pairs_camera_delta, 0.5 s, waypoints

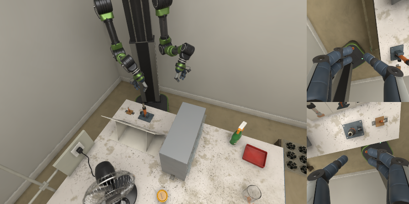R -93 -101 1221, 10 66 74, -83 -36 43, 41, tips 0 -30 146, 12 28 147, -12 28 147. L 210 -181 1256, 9 66 75, -72 56 -41, 23, tips 0 20 145, 12 -19 146, -12 -19 146. Base. Camera 1915, -10 -66 -74

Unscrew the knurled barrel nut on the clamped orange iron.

R: position x=-1 y=+0 z=+0 rotation rx=+0.0 ry=+0.1 rz=+0.0 grip=+1 thumb thumb_x=+0 thumb_y=+0 thumb_z=+0 index index_x=+0 index_y=+0 index_z=+0 middle middle_x=+0 middle_y=+0 middle_z=+0 | L: position x=-1 y=+0 z=+0 rotation rx=+0.0 ry=+0.0 rz=+0.0 grip=+1 thumb thumb_x=+0 thumb_y=+1 thumb_z=+0 index index_x=+0 index_y=+0 index_z=+0 middle middle_x=+0 middle_y=+0 middle_z=+0 | base forward=+22 left=+70 turn_left=-7.3
